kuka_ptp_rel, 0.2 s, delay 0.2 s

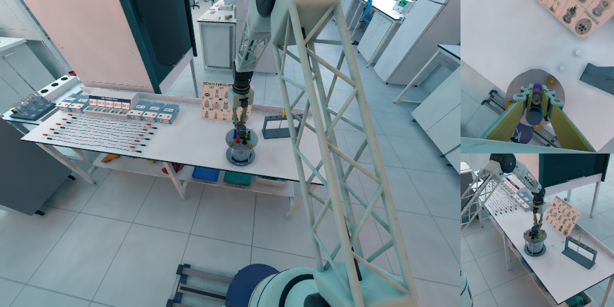R joints -21 53 87 0 40 -11, 855 312 241, 0 0 -100, 53 -85 0, 21. Torso joints 321. Base. Camera 55 224 945, 62 11 -78, 18 -98 0

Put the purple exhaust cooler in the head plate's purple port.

GRIP(7.2)
